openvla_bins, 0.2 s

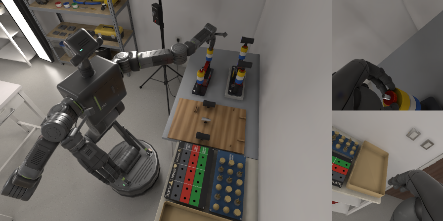R -219 200 714, 5 62 79, 84 40 -36, 96, tips 15 -12 123, 21 106 124, 4 106 125, -13 107 122, -28 104 102. L 339 -476 1486, 4 61 79, -34 75 -57, 21, tips 15 -27 124, 24 -64 126, 6 -62 125, -10 -40 65, -21 -39 59. Base. Camera 1126, -5 -61 -79

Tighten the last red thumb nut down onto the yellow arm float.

128 128 128 128 128 128 255 128 128 128 128 128 128 128 128 128 128 128 128 128 128 128 128 128 128 131 166 174 8 130 117 123 127 134 126 128 134 125 128 129 127 129 128 127 128 128 128
